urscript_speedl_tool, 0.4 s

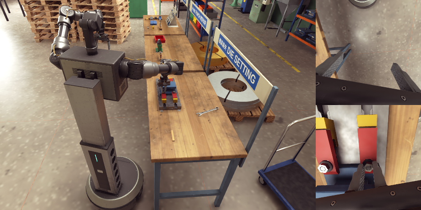R 66 1061 1535, 1 100 0, -96 1 -26, 19. L -481 716 1716, 0 100 0, -97 0 24, 110. Base. Camera 1163, 1 62 78, 100 -1 0

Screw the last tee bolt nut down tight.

speedl(in_tool([-0.001, 0.002, 0.000, 0.00, -0.01, 0.00]), a=5) # right
rq_move(180) # right
speedl(in_tool([0.000, 0.000, 0.000, 0.00, 0.00, 0.00]), a=5) # left
rq_move(0) # left
set_base([0.000, 0.000, 0.000])
